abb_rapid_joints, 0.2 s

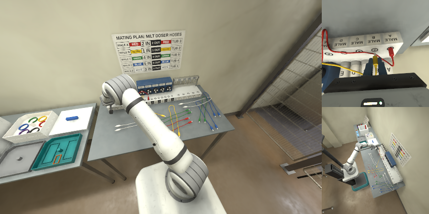R joints -30 54 82 103 -23 -78, 762 308 96, 70 -4 -72, 7 100 1, 14. Torso joints 566. Base. Head -17 47. Camera 0 127 747, 65 -20 -73, -29 -96 0
MoveAbsJ [-30.2,53.8,81.5,103.1,-23.5,-77.8], vmax, fine, tool0;
g_MoveTo 13.7;
Set_torso [566.1];
Set_base [0.0,0.0,0.0];
Set_head [-17.1,47.0];

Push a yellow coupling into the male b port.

MoveAbsJ [-30.2,54.6,81.2,102.0,-23.3,-76.6], vmax, fine, tool0;
g_MoveTo 0.2;
Set_base [-0.1,0.0,0.0];
Set_head [-17.1,46.8];
